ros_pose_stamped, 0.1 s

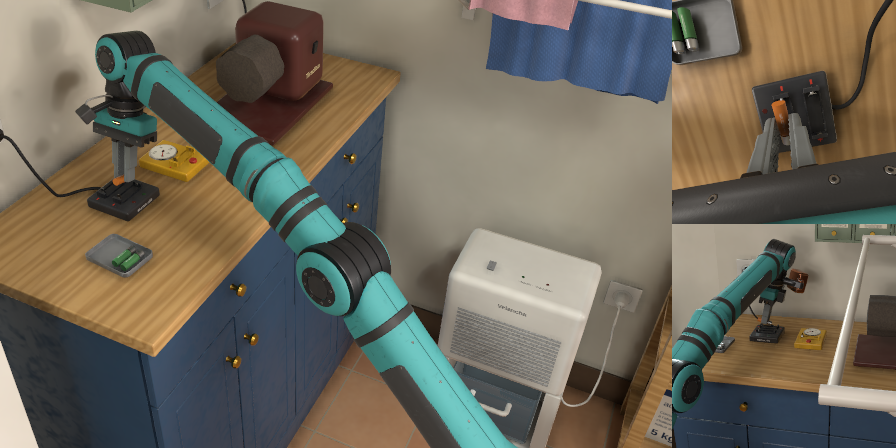R 890 512 72, -16 17 -97, 72 70 0, 13. Camera -355 552 906, 73 -28 -62, -33 -94 3
pose: {position: {x: 0.8902, y: 0.5122, z: 0.0722}, orientation: {x: -0.388, y: -0.914, z: -0.047, w: 0.109}}
gripper: {position: 0.0128}

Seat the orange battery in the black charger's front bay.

pose: {position: {x: 0.8936, y: 0.5113, z: 0.0714}, orientation: {x: -0.388, y: -0.914, z: -0.047, w: 0.110}}
gripper: {position: 0.0004}
